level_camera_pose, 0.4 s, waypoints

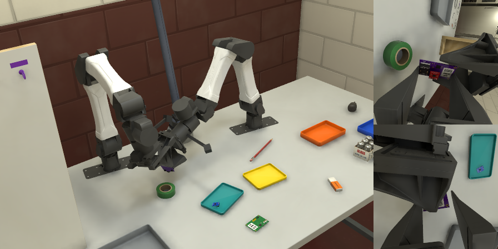R -122 763 1098, 29 96 1, 84 -25 -48, 56. L -117 771 1109, -65 39 -65, -37 -91 -19, 59. Camera 875, -3 49 87, 100 6 0
R470691525529596501584475452056 L471693527435539435463409481059

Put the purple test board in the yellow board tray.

R469684520528596502584477451056 L475695528438546437462412473056
